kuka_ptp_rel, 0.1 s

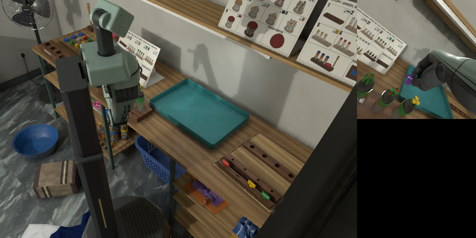R joints -92 26 121 -54 -109 33, 229 523 311, 28 11 -95, 88 37 30, 0, tips 20 46 149, 30 64 150, 8 65 150, -14 51 67. Torso joints 661. Base. Camera -116 -1086 1400, 28 68 -68, 93 -36 3

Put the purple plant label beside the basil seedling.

PTP_REL {A1 -2.48, A2 0.87, A3 -2.91, A4 -1.35, A5 -0.07, A6 2.70}
